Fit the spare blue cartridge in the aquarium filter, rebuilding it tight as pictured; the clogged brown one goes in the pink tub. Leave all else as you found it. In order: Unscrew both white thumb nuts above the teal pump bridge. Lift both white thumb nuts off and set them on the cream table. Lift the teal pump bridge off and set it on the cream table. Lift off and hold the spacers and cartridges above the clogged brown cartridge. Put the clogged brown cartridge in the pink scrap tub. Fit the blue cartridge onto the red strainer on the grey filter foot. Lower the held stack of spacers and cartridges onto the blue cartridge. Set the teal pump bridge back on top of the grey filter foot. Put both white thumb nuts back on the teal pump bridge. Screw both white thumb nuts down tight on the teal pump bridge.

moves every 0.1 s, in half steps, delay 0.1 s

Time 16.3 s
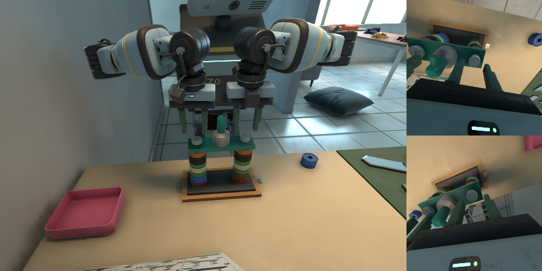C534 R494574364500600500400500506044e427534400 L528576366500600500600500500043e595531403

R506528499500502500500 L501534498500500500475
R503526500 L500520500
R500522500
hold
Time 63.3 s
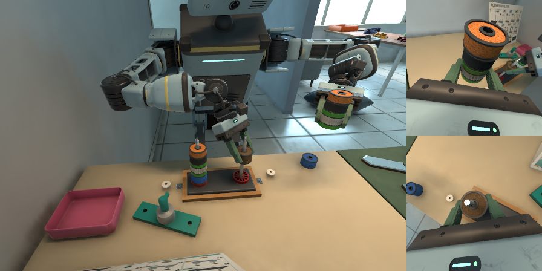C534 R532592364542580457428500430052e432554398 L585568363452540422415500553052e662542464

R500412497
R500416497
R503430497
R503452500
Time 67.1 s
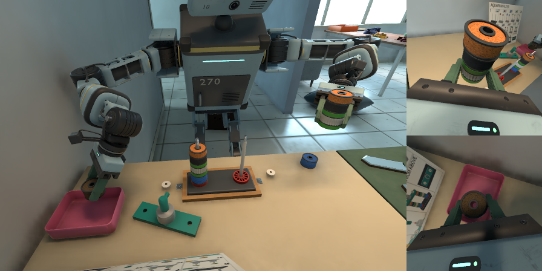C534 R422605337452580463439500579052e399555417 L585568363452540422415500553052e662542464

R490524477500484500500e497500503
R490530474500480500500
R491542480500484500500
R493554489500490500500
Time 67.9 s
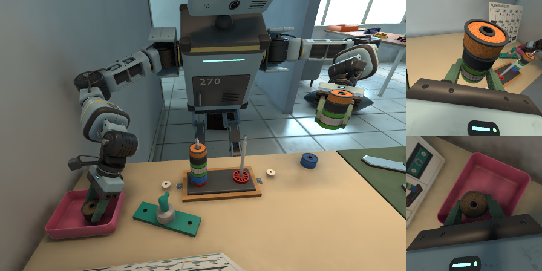C534 R419622331458580457429500570052e400561418 L585568363452540422415500553052e662542464

R499514502
R502504501
hold
hold
R500502500501500498516
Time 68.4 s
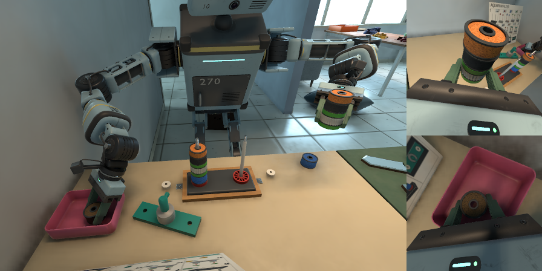C534 R419623331458580457429500570052e400562418 L585568363452540422415500553052e662542464

hold
hold
hold
R500496500
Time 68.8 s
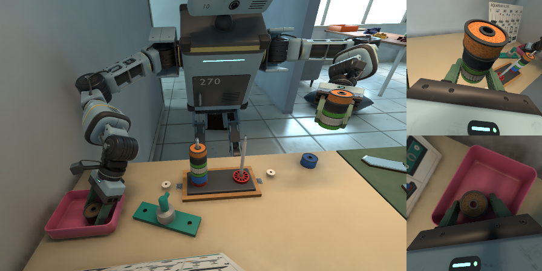C534 R419624331458580457429500570068e400562418 L585568363452540422415500553052e662542464

R500480500
R500462500e493476499
R500446500
R503440503
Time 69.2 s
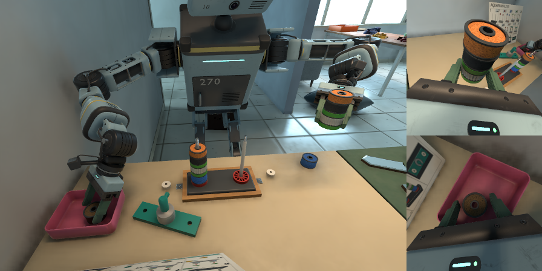C534 R419616332458580457429500570068e399558418 L585568363452540422415500553052e662543464

R514436511
R528440520500498500508
R551444516501490498500
R574452511504484498500
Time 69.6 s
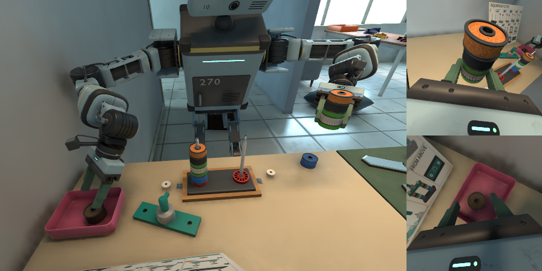C534 R424605334459580456428500569076e397554419 L585568363452540422415500553052e662543464

R593456506505478497500e520476478
R603456504505472497500
R607456505505470497500
R607458507505470497500
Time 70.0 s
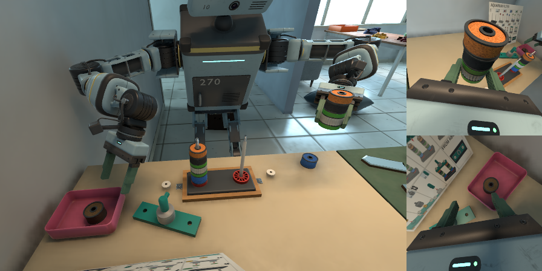C534 R447594337471583452415500552076e403549413 L585568363452540422415500553052e662543464

R607460507505470497500e541482469
R609464509503468497500e542480470
R611466510503466497500e544482471
R612470511504466498500e551486469
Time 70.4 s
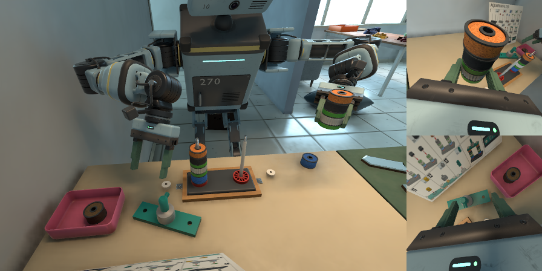C534 R467586339482584449406500533076e410547408 L585568363452540422415500553052e662542464

R612472514503466500500e552488470
R613476517503464500500e555488473
R614480518501462498500e556490476
R614484518501462498500e557492477
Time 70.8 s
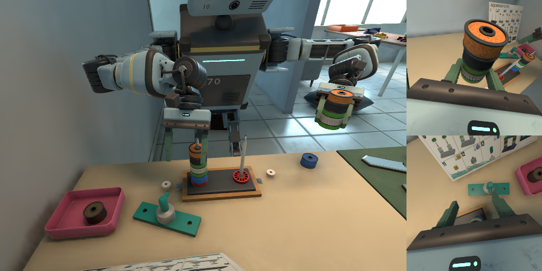C534 R492580342496585448400500507076e421544402 L585568363452540422415500553052e662542464

R613492522501460498500e559498478
R615492524500458500500e562496481
R614498528500458500500e562500484
R614504531498458499500e563504486
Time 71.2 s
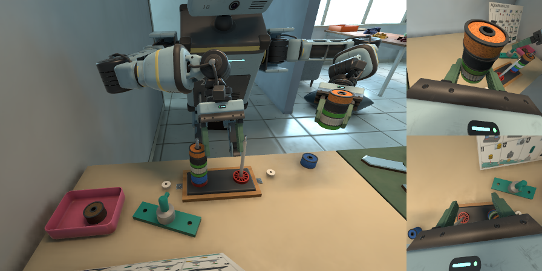C534 R519578349513586450404500473076e438542396 L585568363452540422415500553052e662542464

R612512534498458499500e560510490
R610516535498456499500e558512493
R609524540497454497500e556518494
R605528542497456497500e557520497
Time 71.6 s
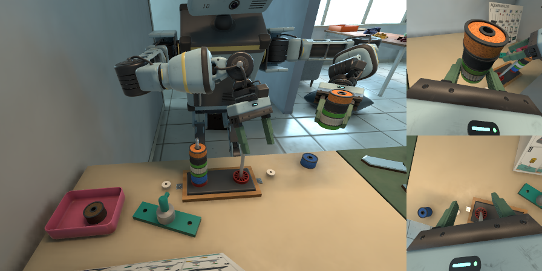C534 R543582357530585456417500444076e451545394 L585568363452540422415500553052e662542464

R601534546497456497500e557528500
R599538549498456496500e554530503
R595546551498456496500e550530505
R591552553497456495500
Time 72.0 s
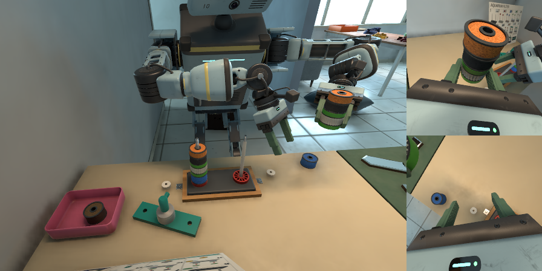C534 R565590368544583467440500420076e463551395 L585568363452540422415500553052e662542464

R584558558497456495500
R579560559498458496500
R571562558500460497500
R563558556500464497500
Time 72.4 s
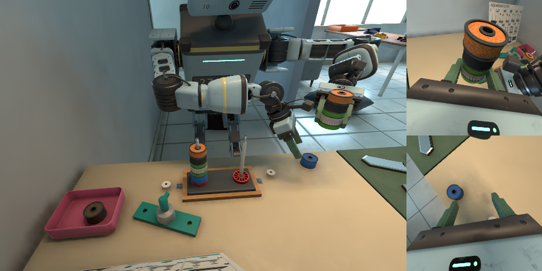C534 R582603380555581481468500405076e474560398 L585568363452540422415500553052e662542464

R546546545500474497500
R529534531500482497500e521516509
R513516516
hold
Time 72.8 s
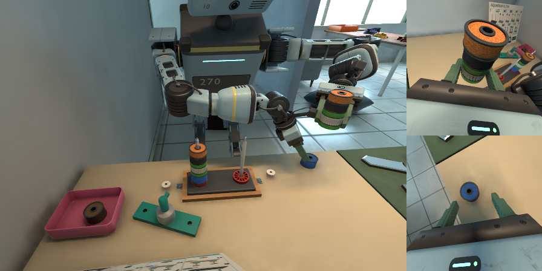C534 R589611387559580489482500402076e479564400 L585568363452540422415500553052e662542464

R500500500
hold
hold
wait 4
R509512505500500500496
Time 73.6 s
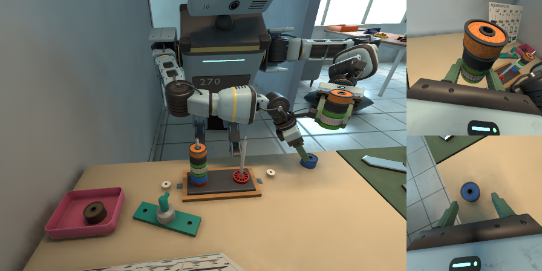C534 R589611387559580489482500402076e479564400 L585568363452540422415500553052e662542464

R518524510
R525534510498500499496
R527534504498500499500
R530534501500500500497
